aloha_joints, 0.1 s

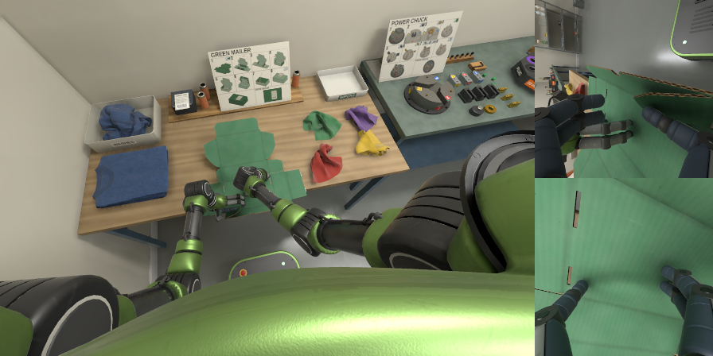R joints -31 11 60 -41 -74 -68, 499 -48 820, 12 8 -99, -42 91 2, 100, tips 0 -59 145, 12 58 147, -12 58 146. L joints -8 -3 81 12 -82 -87, 396 40 867, -11 -78 -62, -2 62 -78, 45, tips 0 31 129, 12 -31 131, -12 -31 131. Torso joints 803. Base. Camera 87 -12 1787, 41 -9 -91, -21 -98 0
[-0.146, -0.048, 1.406, 0.213, -1.430, -1.526, 0.35, 0.000, 0.031, 0.129, 0.012, -0.031, 0.131, -0.012, -0.031, 0.131, -0.542, 0.200, 1.050, -0.720, -1.286, -1.189, 0.79, 0.000, -0.059, 0.145, 0.012, 0.058, 0.147, -0.012, 0.058, 0.146, 0.803, 0.000, 0.000, 0.000]

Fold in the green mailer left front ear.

[-0.135, -0.042, 1.404, 0.216, -1.436, -1.535, 0.36, 0.000, 0.031, 0.129, 0.012, -0.031, 0.131, -0.012, -0.031, 0.131, -0.542, 0.208, 1.001, -0.729, -1.251, -1.163, 0.78, 0.000, -0.058, 0.146, 0.012, 0.057, 0.148, -0.012, 0.058, 0.146, 0.802, 0.000, 0.000, 0.000]
